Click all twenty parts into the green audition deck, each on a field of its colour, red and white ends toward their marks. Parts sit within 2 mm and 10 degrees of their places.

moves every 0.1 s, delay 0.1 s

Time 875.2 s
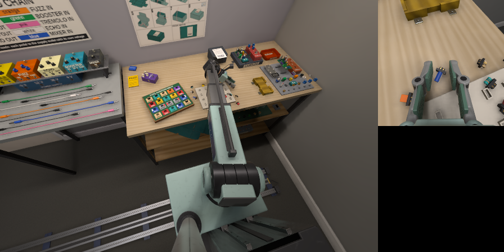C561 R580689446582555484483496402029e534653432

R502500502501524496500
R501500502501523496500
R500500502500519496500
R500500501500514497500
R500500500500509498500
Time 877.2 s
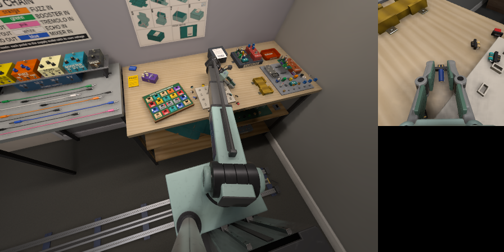C561 R581695447574550455448500414021e538661447

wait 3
R500495500
R500487500500500501500
R496475498502501503500
R491466496505502505500
R480465491509503508500
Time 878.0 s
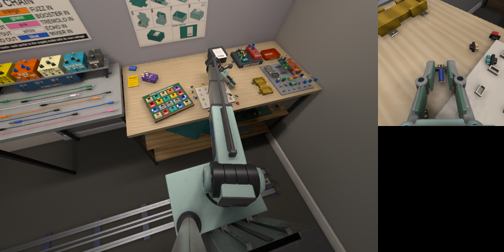C561 R580689446573552455448500415021e538653446

R469468486511504511500
R455477480513505512500
R445484476513505513500
R438492474513505513500
R436496473513505514500
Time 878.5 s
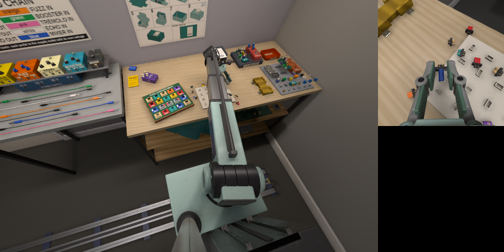C561 R564679439561570462442506418021e528636434

R436498472514505514500
R436498472514505514500
R436499472514505514500
R435499472513505514500
R435499472513505514500
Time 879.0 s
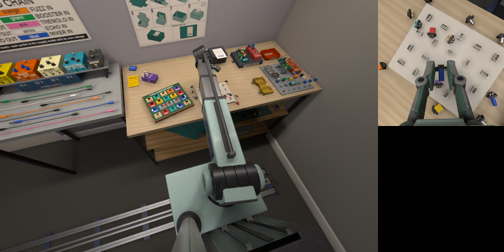C561 R536678427543587475436510424021e513627415

R435499471513505514500
R436499472514505515500
R436499472514505515500
R436499472514505514500
R436500472514505514500
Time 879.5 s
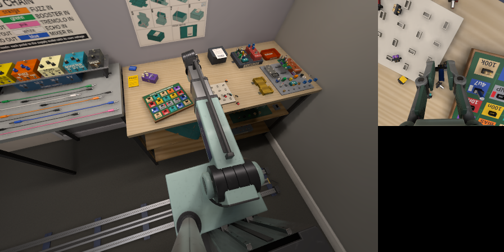C561 R509677415523597491428510431021e500622394

R435500472514505514500
R435500472513505515500
R435500471513505514500
R436500471513505514500
R436500471514505514500
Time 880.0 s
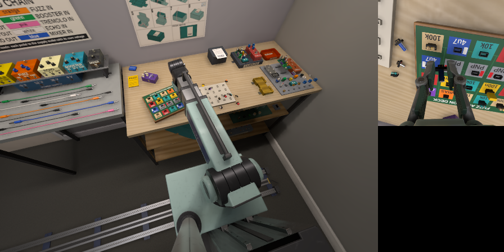C561 R481677403504599509422509439021e488621372

R436501472514505515500
R437503473514505514500
R440507474514505514500
R447512476514504514500
R456516480513504514500
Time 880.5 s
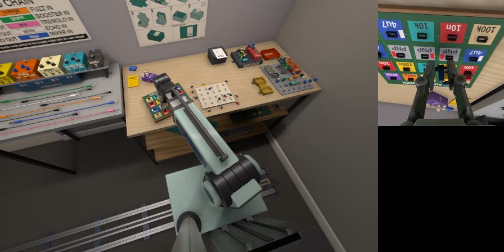C561 R455678391486594530416504446021e476625352

R469515486511503512500
R479512491508503509500
R489508495505502505500
hold
hold
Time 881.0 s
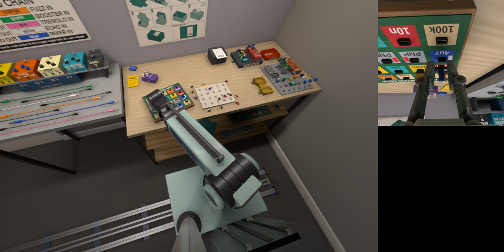C561 R444684386475587543413499450021e474632342

hold
hold
R500503501
R499506502
R499509501
R499509501
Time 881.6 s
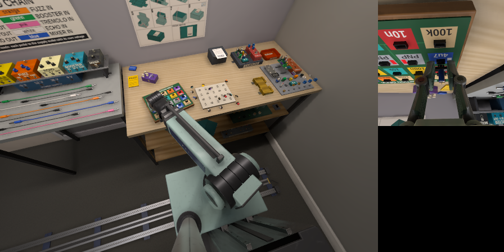C561 R443685387475587543413499450021e473633343

R500507500
hold
hold
R500501500500500499500
hold
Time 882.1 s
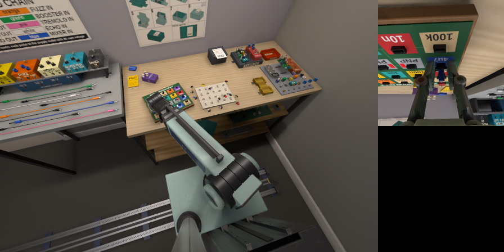C561 R443687387475586543413499450021e473634343

hold
hold
R500501500500500500510
R500500500500500500506
hold
R500498501
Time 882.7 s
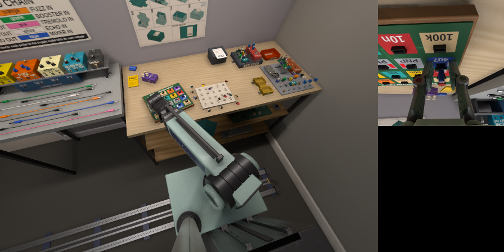C561 R443687387475587543413500450029e473634342

R497493507
R493488512
R493490512
R496495507
hold
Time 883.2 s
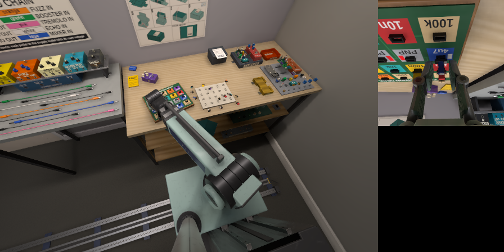C561 R441684390475587543413500450027e471632346

hold
R500500500500500500473
hold
hold
hold
hold
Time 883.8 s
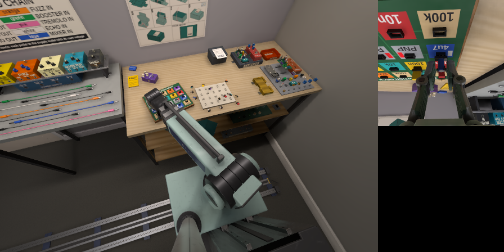C561 R441684390475587543413500450009e471632346

hold
R500503500
R500508500
R499513501
R499517501
R499517502
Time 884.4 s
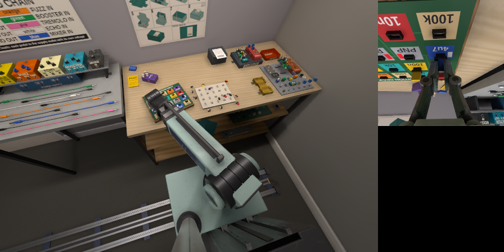C561 R441685391475586544413500450009e471633346

R499517502
hold
R499517502
R499513502
R500506501
R500501500
R500499500
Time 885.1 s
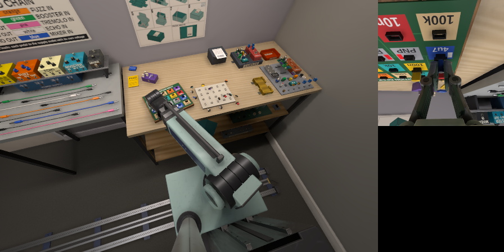C561 R441685390475586544413500450009e471633346

R500498500
R500497500
hold
hold
hold
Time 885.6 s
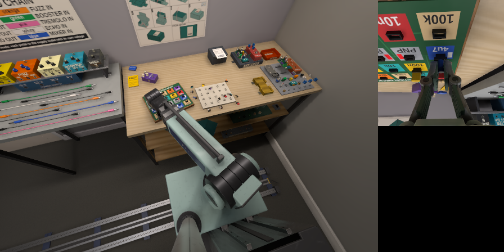C561 R441684390475587543413500450009e471632346

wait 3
R501497499
hold
R501497499
hold
hold
R501499499500500500510
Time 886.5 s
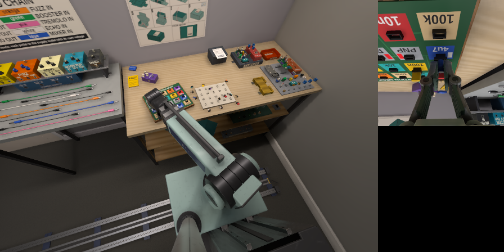C561 R441684390475587543413500450009e471632346

R501500499500500500508
hold
hold
R500501500
hold
R500496499
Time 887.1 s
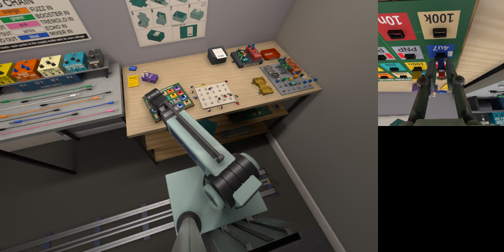C561 R442684390475587543413500450017e471632346

R501489498
R505478498498499498500
R511470499495498497500
R522464501491496495500
R534463503488494493500
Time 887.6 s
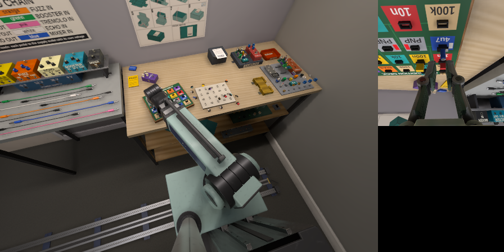C561 R445675389477589539414500449017e473624347

R547465504487492492500
R557468505488490491500
R563472505490488492500
R563476504493486494500
R556481503497485498500
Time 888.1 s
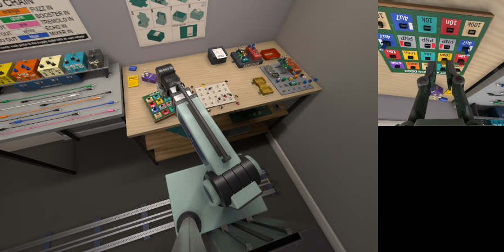C561 R468661391483596520423500436017e489610357

R547485502501485501500
R535490501504487503500
R523494501504491503500
R512497501503495502500
hold
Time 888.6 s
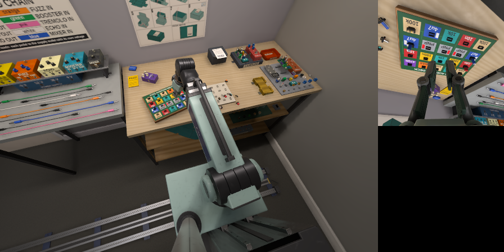C561 R482657392477595520435500424017e504607357

hold
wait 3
R500501500
R500502500
hold
hold
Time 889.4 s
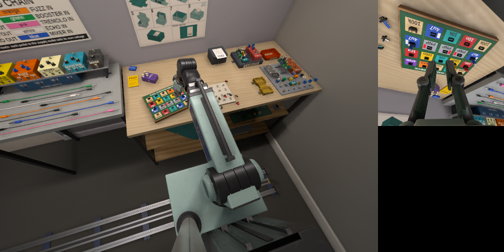C561 R483657392477595520435500424017e504607357

hold
B500499501
B500495507
B500486519
B500476533
B499466545
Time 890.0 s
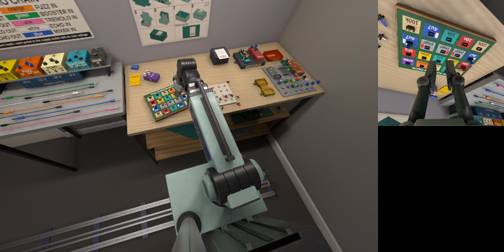C561 R483657392477595520435500424017e504607357

B498458556
B496451565
B492447571
B489445574
B487445575
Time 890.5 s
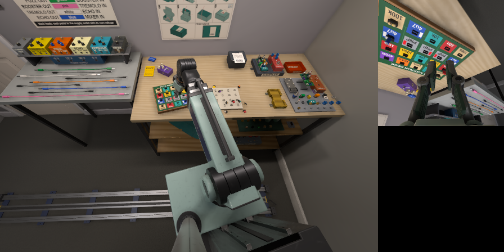C561 R483657392477595520435500424017e504607357

B484448573
B482452568
B482458561
B483466552
B486475540
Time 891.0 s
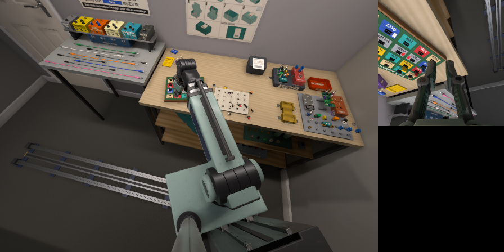C561 R482657392477595520435500424017e503607357

B490483528
B494492514
hold
hold
hold
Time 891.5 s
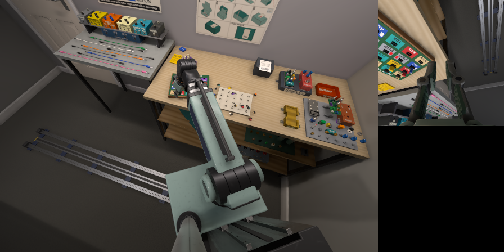C561 R483657392477595520435500424017e504607357

hold
hold
hold
R505500500500498500511
R512501500500496501500
R524502500500494501500
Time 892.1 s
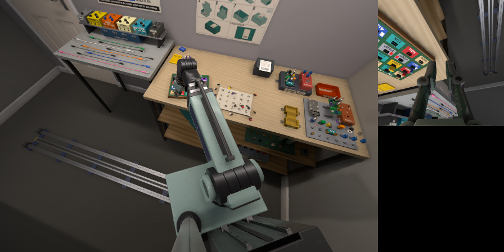C561 R483657392476595520436500423019e505607357

R536504501500492501500
R545504502500491501500
R536504503
R521502502
R507501501500499500500
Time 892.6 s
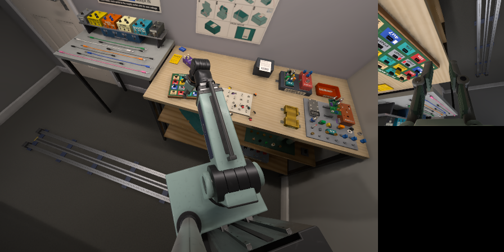C561 R498659393472595517444499417028e518609358

R501500500
hold
hold
R504500500500498500500
R511501501500497500500
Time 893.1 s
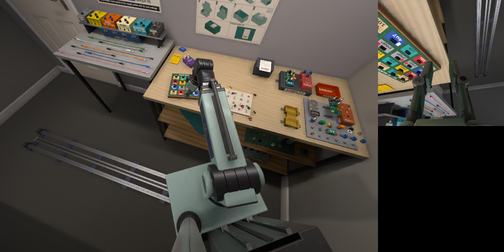C561 R499659393472595517445499416028e519609358

R523502501500494501500
R535503501501493501500
R547505501501491502500
R556506500501491502500
R561508500501491501500
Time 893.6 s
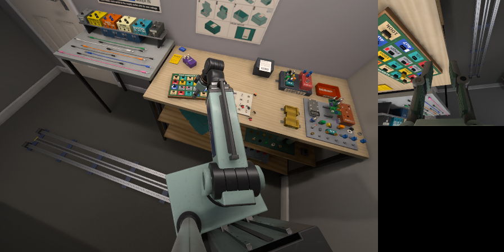C561 R514660393469594515454499411028e532610360

R563510500501491501500
R563512500501491501500
R564513501500491501500
R564514501500491501500
R564515501500491501500
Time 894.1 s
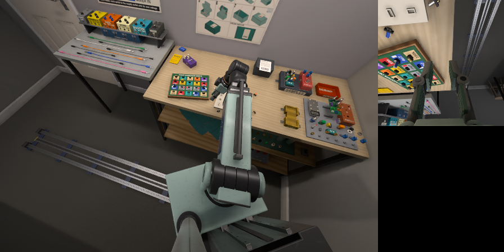C561 R541665393464593511467498406028e555614363

R564516501501491501500
R564517500501491500500
R563518500501491500500
R563518501500491500500
R563518501500491501500
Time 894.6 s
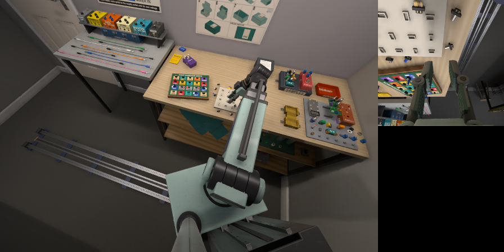C561 R568672394461592507480499402028e579620367

R564518501500491501500
R563518501501491501500
R560518501501491501500
R552517500501491501500
R543516500500491501500
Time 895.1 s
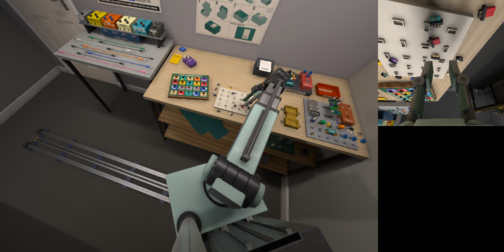C561 R594680394458591503493500400028e603627371

R531512500500493500500
R521508501500495500500
R511505500
hold
hold
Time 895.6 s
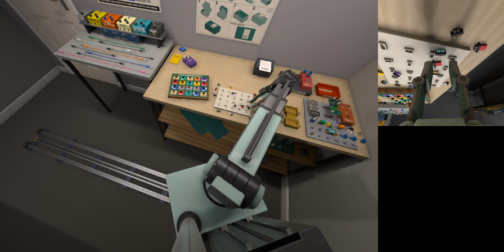C561 R603683394458591500500500400028e612630374

R500500500
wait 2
R500510501
R501519501500499500500
R501523501
R501519500
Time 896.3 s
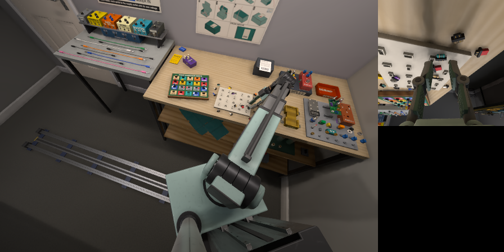C561 R603688394458591500501500400028e612634374

R500512500
hold
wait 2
R500500500500500500472
hold
hold
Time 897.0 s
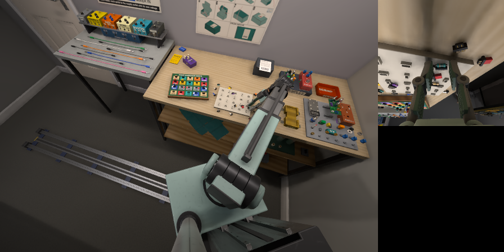C561 R603691394458591500501500400028e612637374

hold
hold
hold
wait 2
R500494500
R499487500
